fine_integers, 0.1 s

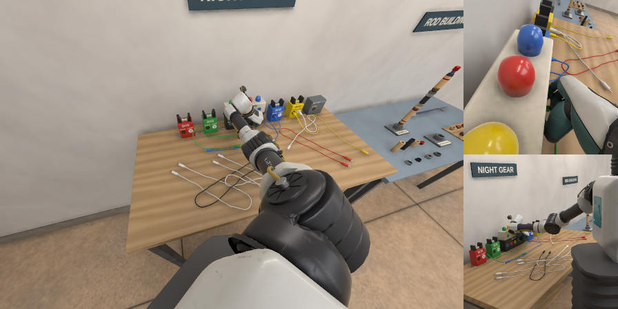R 418 -731 35, 34 -18 -92, -71 -69 -12, 0, tips 15 36 105, 19 56 108, 7 45 62, -10 43 56, -22 42 51. Base. Head -51 49. Camera 47 -65 627, 40 -51 -76, -78 -62 1
41820,-73057,3458,27962,-12140,6034,0,1486,3600,10533,1853,5644,10769,668,4483,6247,-975,4333,5563,-2154,4199,5064,0,0,0,-8975,8488

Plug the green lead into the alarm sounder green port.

42387,-73361,3691,27944,-12106,6124,28,2111,5821,9037,2377,3505,9234,666,4485,6237,-987,4353,5543,-2115,4201,5053,4,2,-1,-8973,8488
